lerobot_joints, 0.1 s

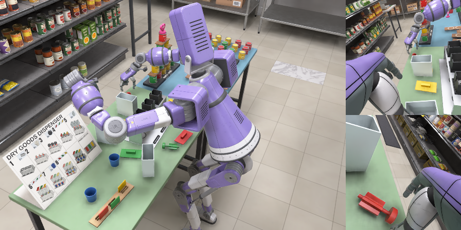R joints 102 38 -82 60 101 -49 -37, 655 -197 66, -1 0 -100, 66 75 0, 41, tips 15 8 124, 15 85 126, 6 43 74, -10 40 66. L joints 108 56 -54 84 111 -89 -19, 518 238 311, -24 -17 -96, -57 82 0, 55, tips 15 1 124, 15 -94 125, 6 -43 74, -10 -40 66. Torso joints 388. Base. Camera -374 1203 1248, 35 -69 -63, -89 -46 3
{"right_j1.pos": 102.0, "right_j2.pos": 38.4, "right_j3.pos": -82.4, "right_j4.pos": 60.2, "right_j5.pos": 101.5, "right_j6.pos": -48.7, "right_j7.pos": -37.0, "right_grip.pos": 43, "right_thumb_x.pos": 14.8, "right_thumb_y.pos": 8.2, "right_thumb_z.pos": 124.3, "right_index_x.pos": 14.8, "right_index_y.pos": 84.7, "right_index_z.pos": 125.7, "right_middle_x.pos": 6.2, "right_middle_y.pos": 43.4, "right_middle_z.pos": 74.0, "right_ring_x.pos": -10.1, "right_ring_y.pos": 39.7, "right_ring_z.pos": 65.6, "left_j1.pos": 108.4, "left_j2.pos": 56.5, "left_j3.pos": -53.6, "left_j4.pos": 83.7, "left_j5.pos": 111.4, "left_j6.pos": -89.4, "left_j7.pos": -19.0, "left_grip.pos": 57, "left_thumb_x.pos": 15.0, "left_thumb_y.pos": 0.9, "left_thumb_z.pos": 124.4, "left_index_x.pos": 14.7, "left_index_y.pos": -94.4, "left_index_z.pos": 125.3, "left_middle_x.pos": 6.5, "left_middle_y.pos": -43.1, "left_middle_z.pos": 74.0, "left_ring_x.pos": -10.3, "left_ring_y.pos": -40.5, "left_ring_z.pos": 66.1, "t1.pos": 388.4, "forward.pos": 0.0, "left.pos": 0.0, "turn_left.pos": 0.0}

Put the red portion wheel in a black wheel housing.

{"right_j1.pos": 101.1, "right_j2.pos": 38.1, "right_j3.pos": -82.2, "right_j4.pos": 59.6, "right_j5.pos": 101.4, "right_j6.pos": -48.1, "right_j7.pos": -37.6, "right_grip.pos": 41, "right_thumb_x.pos": 14.8, "right_thumb_y.pos": 11.7, "right_thumb_z.pos": 124.3, "right_index_x.pos": 14.8, "right_index_y.pos": 82.9, "right_index_z.pos": 125.8, "right_middle_x.pos": 6.2, "right_middle_y.pos": 44.1, "right_middle_z.pos": 73.4, "right_ring_x.pos": -10.1, "right_ring_y.pos": 40.0, "right_ring_z.pos": 64.9, "left_j1.pos": 108.4, "left_j2.pos": 56.5, "left_j3.pos": -53.6, "left_j4.pos": 83.7, "left_j5.pos": 111.4, "left_j6.pos": -89.4, "left_j7.pos": -19.0, "left_grip.pos": 57, "left_thumb_x.pos": 15.1, "left_thumb_y.pos": 0.8, "left_thumb_z.pos": 124.4, "left_index_x.pos": 14.6, "left_index_y.pos": -94.3, "left_index_z.pos": 125.3, "left_middle_x.pos": 6.5, "left_middle_y.pos": -43.9, "left_middle_z.pos": 73.3, "left_ring_x.pos": -10.3, "left_ring_y.pos": -40.7, "left_ring_z.pos": 65.3, "t1.pos": 388.4, "forward.pos": -0.1, "left.pos": 0.0, "turn_left.pos": 0.0}
